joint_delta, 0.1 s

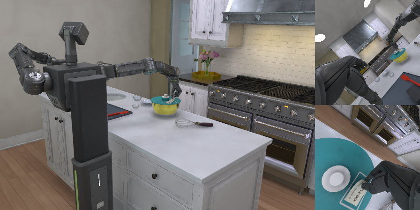R joints 71 123 -107 50 -67 65 -149, -42 -777 151, 11 44 -89, -30 -84 -45, 0, tips 13 33 104, 14 42 105, 5 38 54, -8 35 48, -18 35 44. L joints 118 -5 -127 64 36 52 81, 475 -223 357, -18 -56 -81, 23 78 -58, 81, tips 13 11 103, 18 -89 104, 3 -90 105, -10 -89 102, -24 -88 86. Torso joints 842. Base. Camera -1365 780 711, 66 -69 -29, -72 -69 2

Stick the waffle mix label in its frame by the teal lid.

R508495490493500495498501t502507498i501494498m500500500r500499501l500500500 Lt500500500i500500501m500500500r500500500l501501500
